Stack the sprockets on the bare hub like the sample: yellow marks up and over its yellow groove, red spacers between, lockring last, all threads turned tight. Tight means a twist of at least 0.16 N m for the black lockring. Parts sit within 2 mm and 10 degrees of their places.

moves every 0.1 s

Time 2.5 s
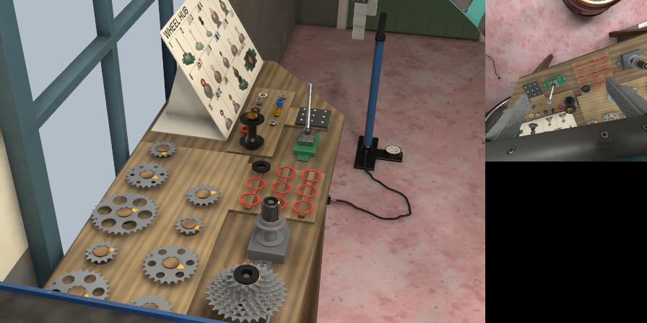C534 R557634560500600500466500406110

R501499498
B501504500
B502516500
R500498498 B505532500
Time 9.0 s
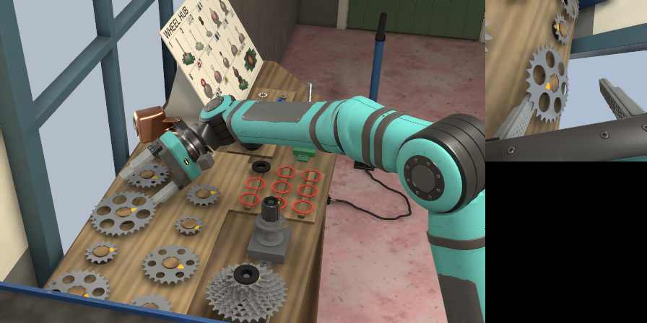C534 R445709526423544454463410477093

R501499498500500500460
R501499499500500500460
R501498499500500500460
R500498499500500500460
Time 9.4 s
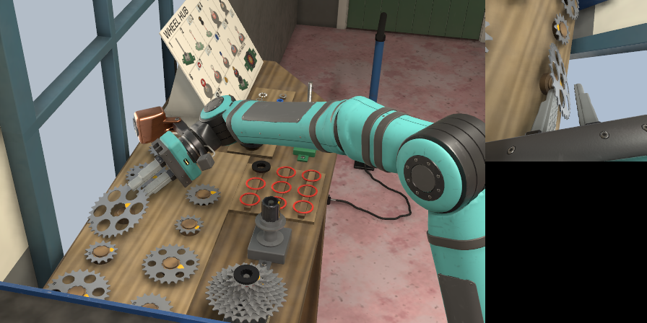C534 R445709526423544454462410477015

R500498499500500500475
hold
R501498499
hold
hold
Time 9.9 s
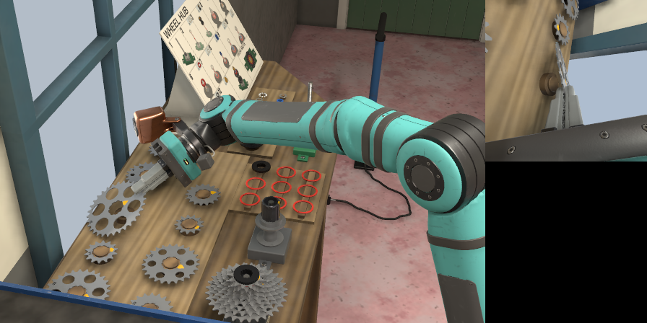C534 R445709526423544454462410477001

R506486500500501501500
R513474501500502502500
R529465496499505504500
R542467488499508506500
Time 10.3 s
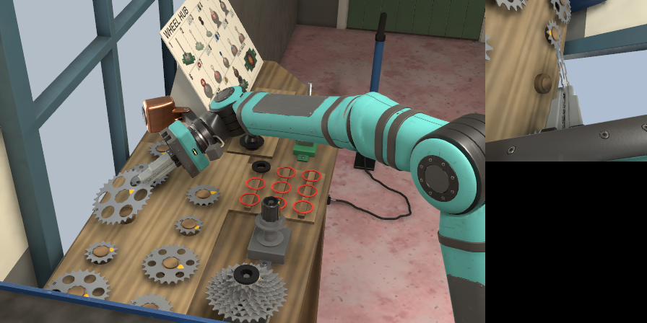C534 R451701526420541456464409479001

R553473482498510508500
R557478479498512510500
R558483479497513510500
R558486478497514511500
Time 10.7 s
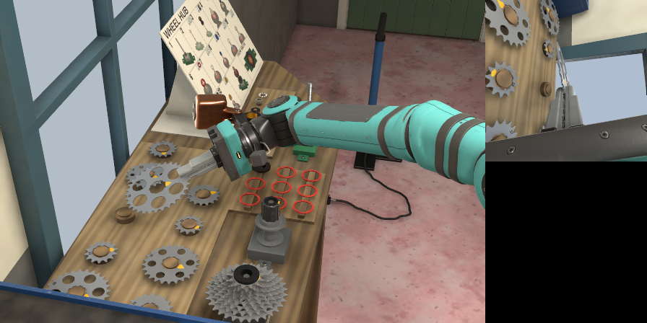C534 R471693519410530468473405487001

R558487478497514511500
R559489478497514511500
R559490478497514511500
R560492478498513511500
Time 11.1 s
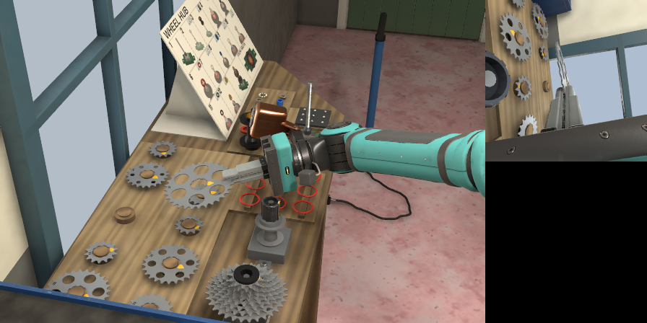C534 R492690511402516485485401495001

R560493478498513510500
R559495478498512509500
R556496478498511508500
R551499480498509508500
